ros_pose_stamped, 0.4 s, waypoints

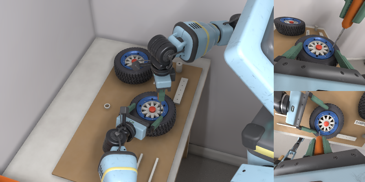R 493 -14 202, 0 1 -100, 70 -71 -1, 22. L 537 15 98, 10 -96 -27, -99 -10 0, 110. Base. Camera 43 627 1078, 45 -51 -74, -78 -63 -4
right_pose: {position: {x: 0.4933, y: -0.0142, z: 0.2022}, orientation: {x: -0.925, y: -0.380, z: -0.003, w: 0.004}}
right_gripper: {position: 0.0220}
left_pose: {position: {x: 0.5371, y: 0.0152, z: 0.0976}, orientation: {x: 0.592, y: -0.533, z: 0.449, w: 0.404}}
left_gripper: {position: 0.1096}
base: {forward: 0.0000, left: 0.0000, turn_left: 0.000}

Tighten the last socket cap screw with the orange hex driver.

right_pose: {position: {x: 0.4949, y: -0.0152, z: 0.1845}, orientation: {x: -0.925, y: -0.380, z: -0.002, w: 0.005}}
right_gripper: {position: 0.0127}
left_pose: {position: {x: 0.5371, y: 0.0151, z: 0.0927}, orientation: {x: 0.596, y: -0.534, z: 0.443, w: 0.404}}
base: {forward: -0.0001, left: -0.0001, turn_left: 0.000}
